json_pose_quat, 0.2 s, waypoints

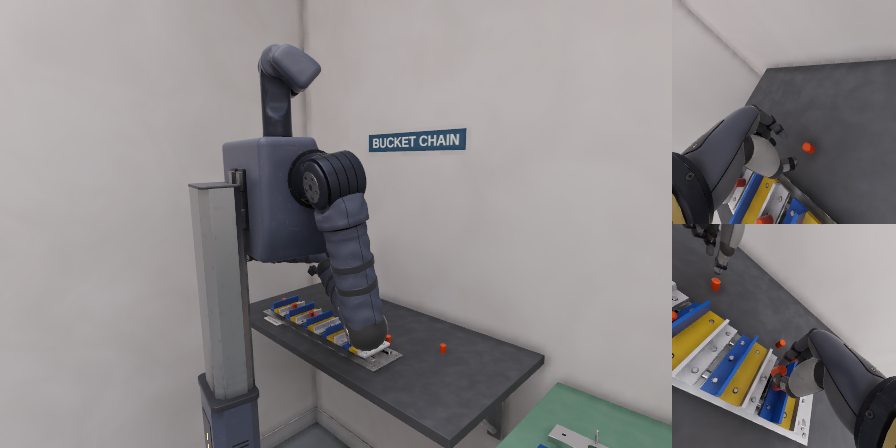R 318 97 92, 2 0 -100, 98 20 2, 4, tips 15 34 124, 15 61 125, 7 45 63, -11 43 56, -22 42 51. L 401 331 85, 1 2 -100, -44 -90 -2, 17, tips 15 -24 125, 15 -70 125, 7 -43 74, -10 -40 66, -21 -39 60. Base. Camera -322 -890 617, 50 85 -18, 86 -51 -2
{"right": {"position": [0.318, 0.097, 0.092], "rotation": [0.008, 0.632, 0.775, 0.009], "gripper": 0.004, "thumb": [0.015, 0.034, 0.124], "index": [0.015, 0.061, 0.125], "middle": [0.007, 0.045, 0.063], "ring": [-0.011, 0.043, 0.056], "little": [-0.022, 0.042, 0.051]}, "left": {"position": [0.401, 0.331, 0.085], "rotation": [0.009, -0.975, 0.223, -0.004], "gripper": 0.017, "thumb": [0.015, -0.024, 0.125], "index": [0.015, -0.070, 0.125], "middle": [0.007, -0.043, 0.074], "ring": [-0.010, -0.040, 0.066], "little": [-0.021, -0.039, 0.060]}, "base": [0.000, 0.000, 0.000]}

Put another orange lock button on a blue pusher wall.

{"right": {"position": [0.316, 0.101, 0.077], "rotation": [0.007, 0.637, 0.771, 0.009], "gripper": 0.000, "thumb": [0.017, 0.048, 0.119], "index": [0.017, 0.047, 0.121], "middle": [0.007, 0.044, 0.063], "ring": [-0.011, 0.043, 0.055], "little": [-0.022, 0.042, 0.050]}, "left": {"position": [0.415, 0.332, 0.072], "rotation": [0.012, -0.986, 0.168, -0.006], "thumb": [0.015, -0.024, 0.124], "index": [0.015, -0.069, 0.125], "middle": [0.007, -0.043, 0.073], "little": [-0.021, -0.039, 0.059]}}
